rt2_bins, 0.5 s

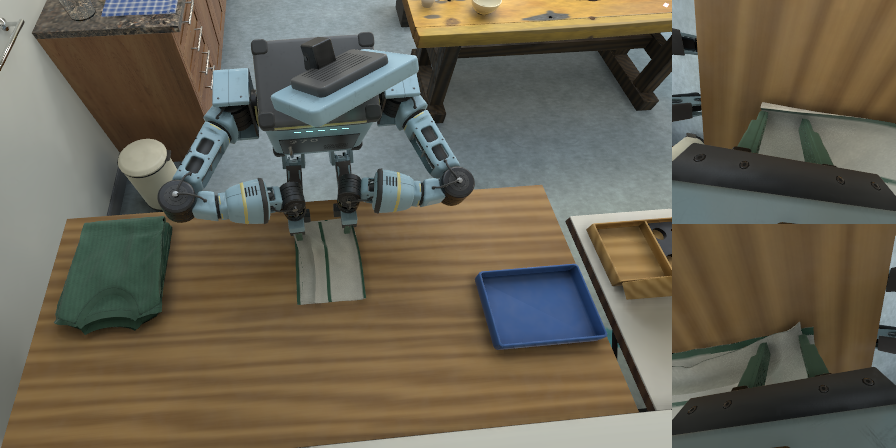R 351 -99 15, 0 2 -100, -100 -1 0, 41. L 342 63 17, -1 -2 -100, 100 0 -1, 44. Base. Camera 985 -55 1172, -49 6 -87, 12 99 1

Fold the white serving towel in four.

0 128 128 126 128 128 128 159 128 128 125 129 127 128 159 128 128 128
